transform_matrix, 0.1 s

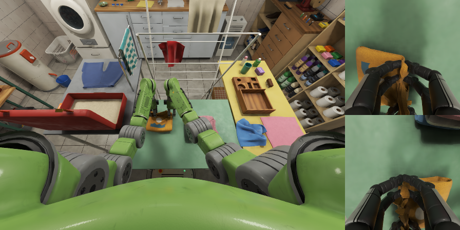R 507 7 847, -21 1 -98, -98 0 21, 0, tips 18 -4 147, 18 5 147, -18 12 145, -18 -7 144. L 505 142 847, -22 0 -98, 98 -1 -22, 0, tips 18 9 144, 18 -7 143, -18 -11 144, -18 7 143. Base. Head 0 62. Camera 100 1 1602, 47 0 -88, 0 -100 0
right matrix: -0.004 -0.978 -0.209 0.507 -1.000 0.003 0.008 0.007 -0.007 0.209 -0.978 0.847; gripper: 0.000; thumb: 0.018 -0.004 0.147; index: 0.018 0.005 0.147; middle: -0.018 0.012 0.145; ring: -0.018 -0.007 0.144
left matrix: 0.004 0.976 -0.217 0.505 1.000 -0.005 -0.004 0.142 -0.005 -0.217 -0.976 0.847; gripper: 0.000; thumb: 0.018 0.009 0.144; index: 0.018 -0.007 0.143; middle: -0.018 -0.011 0.144; ring: -0.018 0.007 0.143
base: 0.000 0.000 0.000
head: 0.001 1.083

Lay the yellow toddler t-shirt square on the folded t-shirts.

right matrix: -0.005 -0.981 -0.194 0.502 -1.000 0.004 0.006 0.007 -0.005 0.194 -0.981 0.860; thumb: 0.019 0.022 0.130; index: 0.018 -0.032 0.121; middle: -0.018 -0.020 0.126; ring: -0.018 0.023 0.125
left matrix: 0.004 0.980 -0.201 0.502 1.000 -0.003 0.004 0.142 0.003 -0.201 -0.980 0.860; thumb: 0.018 -0.010 0.133; index: 0.018 0.019 0.127; middle: -0.018 0.017 0.128; ring: -0.018 -0.021 0.127
